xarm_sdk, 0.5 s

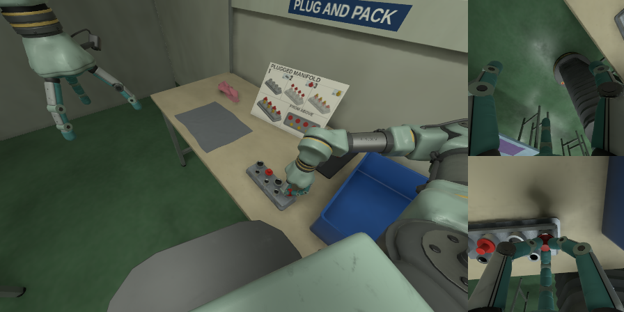R 320 -328 65, 1 4 -100, -93 37 0, 10, tips 0 -14 145, 11 6 145, -10 6 145. L 520 154 385, 0 0 -100, 0 -100 0, 142, tips 0 82 147, 71 -41 147, -71 -41 147. Base. Head -20 48. Camera 100 -28 602, 63 -23 -75, -34 -94 0
right.set_servo_cartesian([319.8, -328.0, 64.8, 179.8, 2.6, -111.6])
right.set_gripper_position(57)
right.move_thumb(0.0, -14.5, 145.0)
right.move_index(10.7, 5.9, 144.6)
right.move_middle(-10.1, 5.6, 144.9)
left.set_servo_cartesian([520.2, 154.4, 385.4, 179.9, 0.0, 0.0])
left.set_gripper_position(850)
left.move_thumb(0.0, 82.0, 146.6)
left.move_index(71.1, -41.0, 146.5)
left.move_middle(-71.1, -41.0, 146.5)
base.move(0.0, 0.0, 0.0)
head.move(-19.9, 48.0)

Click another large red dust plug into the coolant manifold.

right.set_servo_cartesian([320.0, -328.7, 64.3, 179.8, 2.6, -111.6])
right.set_gripper_position(92)
right.move_thumb(0.0, -18.3, 145.3)
right.move_index(13.8, 7.4, 145.1)
right.move_middle(-13.7, 6.9, 145.1)
left.set_servo_cartesian([520.0, 154.1, 385.1, 180.0, 0.1, 0.0])
base.move(-0.1, 0.0, 0.0)
